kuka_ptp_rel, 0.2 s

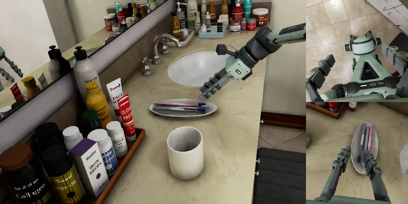R joints 144 22 95 94 89 56 86, 354 -785 108, 57 -43 -70, -58 -81 3, 35. L joints 144 23 -98 92 140 -102 71, 394 26 249, 0 0 -100, 0 -100 0, 116. Torso joints 238. Camera 757 -136 559, -27 -81 -53, -91 39 -13

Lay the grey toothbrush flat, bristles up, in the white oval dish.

R: PTP_REL {A1 2.06, A2 -4.96, A3 -2.22, A4 4.73, A5 -1.95, A6 1.31, A7 0.34}
R: GRIP(49.9)
L: PTP_REL {A1 -0.02, A2 -0.09, A3 -0.01, A4 -0.09, A5 -0.01, A6 -0.02, A7 -0.01}
